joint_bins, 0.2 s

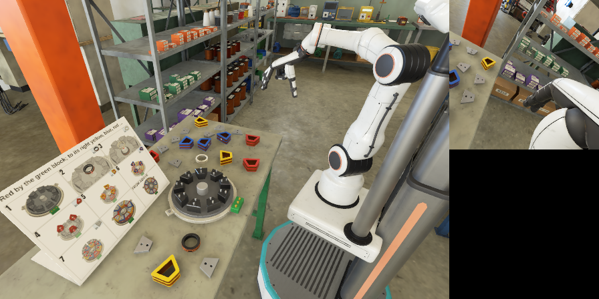R joints 40 -14 110 9 67 -67, 474 -212 213, 0 0 -100, 100 0 0, 136, tips 21 -16 175, 33 148 177, 9 149 178, -14 57 94, -30 55 85. Torso joints 353. Base. Camera -13 841 660, 50 -64 -58, -79 -62 0

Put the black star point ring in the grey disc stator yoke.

127 126 125 126 135 125 255 128 131 129 129 123 129 128 124 128 128 128 128 128 128 128 128 128 128 128
